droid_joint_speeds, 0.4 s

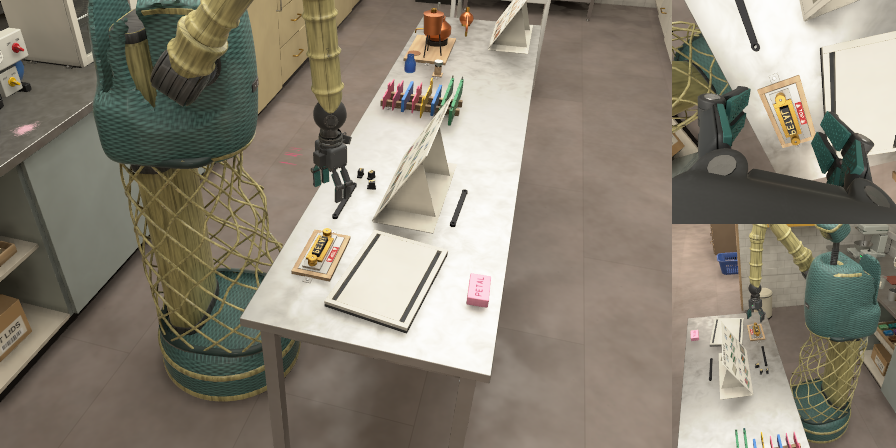R joints 145 3 -2 141 -17 -4 -33, 473 -241 186, 1 0 -100, 72 -69 0, 90. Torso joints 761. Base. Camera 734 -1677 1149, -14 79 -60, 99 17 -1

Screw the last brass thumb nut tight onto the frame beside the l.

done
